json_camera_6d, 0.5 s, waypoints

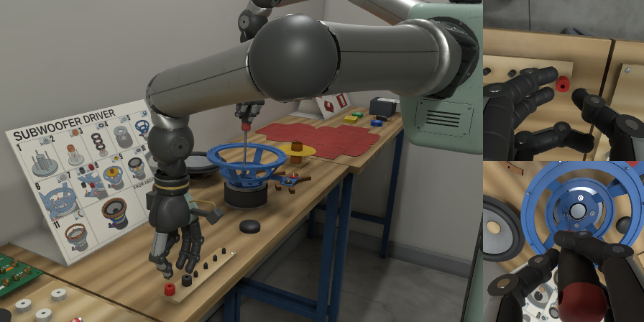R 8 -129 1262, -9 95 28, 50 29 -82, 24, tips 0 -12 146, 23 0 142, 0 29 151, -23 3 139. L -122 189 855, -2 95 31, -48 26 -84, 18, tips 0 18 145, 23 -15 147, 0 -17 146, -23 20 108. Base. Camera 1380, 3 -95 -32
{"right": {"position": [0.008, -0.129, 1.262], "rotation": [0.862, -0.067, 0.502, 0.499, 0.291, -0.816], "gripper": 0.024, "thumb": [0.000, -0.012, 0.146], "index": [0.023, 0.000, 0.142], "middle": [0.000, 0.029, 0.151], "ring": [-0.023, 0.003, 0.139]}, "left": {"position": [-0.122, 0.189, 0.855], "rotation": [0.877, 0.169, -0.449, -0.479, 0.265, -0.837], "gripper": 0.018, "thumb": [0.000, 0.018, 0.145], "index": [0.023, -0.015, 0.147], "middle": [0.000, -0.017, 0.146], "ring": [-0.023, 0.020, 0.108]}, "base": [0.000, 0.000, 0.000]}

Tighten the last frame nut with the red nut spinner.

{"right": {"position": [0.011, -0.127, 1.260], "rotation": [0.831, 0.266, -0.489, -0.549, 0.250, -0.797], "gripper": 0.009, "thumb": [0.000, -0.008, 0.144], "index": [0.023, 0.000, 0.143], "middle": [0.000, 0.025, 0.150], "ring": [-0.023, 0.001, 0.139]}, "left": {"position": [-0.123, 0.189, 0.855], "rotation": [0.877, 0.169, -0.449, -0.479, 0.264, -0.837], "gripper": 0.018, "thumb": [0.000, 0.018, 0.145], "index": [0.023, -0.014, 0.147], "middle": [0.000, -0.018, 0.146], "ring": [-0.023, 0.020, 0.108]}, "base": [0.000, 0.000, 0.000]}
